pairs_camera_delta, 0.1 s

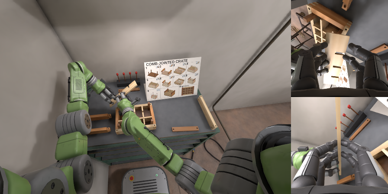R -139 -5 724, -31 -54 78, 57 56 61, 2, tips 18 -9 146, 18 9 145, -18 9 146, -18 -9 146. L -211 4 753, 56 58 59, -38 -45 81, 52, tips 18 30 146, 18 -38 149, -18 -43 148, -18 17 146. Base. Head -6 54. Camera 791, 0 -59 -81

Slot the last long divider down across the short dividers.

R: position x=+0 y=+1 z=-1 rotation rx=-0.1 ry=-0.2 rz=-0.1 grip=-2 thumb thumb_x=+0 thumb_y=+14 thumb_z=-7 index index_x=+0 index_y=-20 index_z=-10 middle middle_x=+0 middle_y=-23 middle_z=-12 ring ring_x=+0 ring_y=+23 ring_z=-12 | L: position x=+0 y=+0 z=+0 rotation rx=+0.1 ry=+0.0 rz=+0.2 grip=+16 thumb thumb_x=+0 thumb_y=+12 thumb_z=+1 index index_x=+0 index_y=-4 index_z=-3 middle middle_x=+0 middle_y=+2 middle_z=-2 ring ring_x=+0 ring_y=+27 ring_z=+0 | base forward=+0 left=+0 turn_left=+0.0 | head pan=+0.1 tilt=+0.0
